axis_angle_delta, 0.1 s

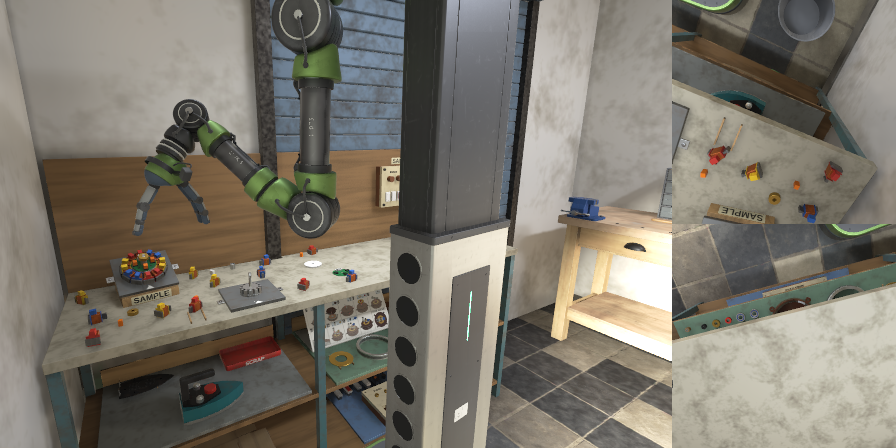R 268 -480 335, 0 0 -100, 25 97 0, 126, tips 0 -75 146, 12 74 147, -12 74 147. L 269 480 335, 0 0 -100, -25 97 0, 126, tips 0 75 145, 12 -74 147, -12 -74 147. Base. Camera -596 622 519, 80 -55 -23, -56 -83 -1

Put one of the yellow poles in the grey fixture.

right position: 0.0 0.0 0.0; index: 0.0 0.0 0.0; middle: 0.0 0.0 0.0
left position: 0.0 0.0 0.0; rotation: -0.03 -1.00 0.02 0.1
base: 0.9 0.2 -0.5
